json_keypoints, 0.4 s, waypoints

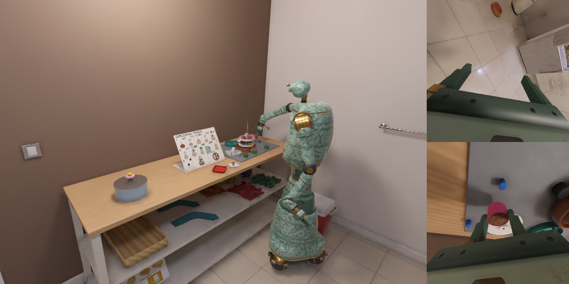R 451 -586 933, 34 3 -94, -10 100 -1, 42. L -77 325 589, -75 26 -60, -18 80 57, 110. Base. Camera 128 1799 1621, 31 -90 -30, -95 -32 0
{"right": {"points": [410.0, -589.2, 1046.0, 453.6, -616.9, 933.3, 447.6, -554.8, 932.9]}, "left": {"points": [13.3, 293.9, 660.7, -88.7, 377.5, 625.8, -65.7, 273.3, 551.4]}, "base": [0.0, 0.0, 0.000]}

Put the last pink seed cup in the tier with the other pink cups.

{"right": {"points": [459.2, -554.3, 1096.8, 508.3, -557.9, 983.6, 477.3, -508.2, 983.7]}, "left": {"points": [13.6, 294.0, 660.7, -88.4, 377.6, 625.7, -65.5, 273.4, 551.4]}}
